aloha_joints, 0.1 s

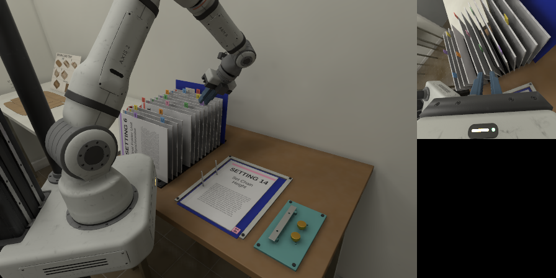R joints -37 33 101 41 70 90, 360 401 258, -58 33 -75, 81 34 -48, 14. Torso joints 583. Base. Camera 280 -510 609, 8 87 -49, 99 -14 -8
[-0.653, 0.582, 1.769, 0.707, 1.224, 1.572, 0.13, 0.583, 0.000, 0.000, 0.000]

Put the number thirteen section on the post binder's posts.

[-0.783, 0.584, 1.697, 0.644, 1.183, 1.601, 0.13, 0.583, 0.000, 0.000, 0.000]
